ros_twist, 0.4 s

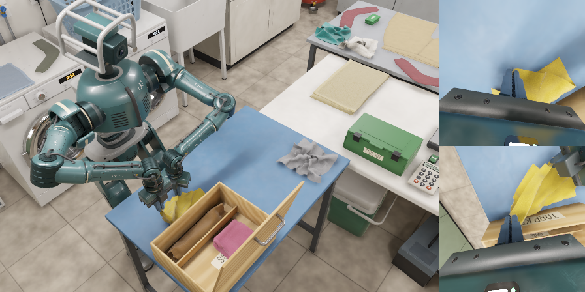R 421 -163 951, 0 1 -100, 1 100 1, 3. L 337 -12 814, -1 -1 -100, 89 45 -1, 3. Base. Camera 1146 -596 2084, -48 50 -72, 75 66 -4

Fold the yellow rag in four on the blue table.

right_twist: {linear: {x: -0.018, y: 0.005, z: 0.032}, angular: {x: 0.00, y: 0.06, z: -0.02}}
right_gripper: {position: 0.006}
left_twist: {linear: {x: -0.004, y: 0.017, z: 0.063}, angular: {x: 0.00, y: 0.04, z: -0.05}}
left_gripper: {position: 0.005}
cmd_vel: {linear: {x: 0.000, y: 0.000}, angular: {z: 0.000}}
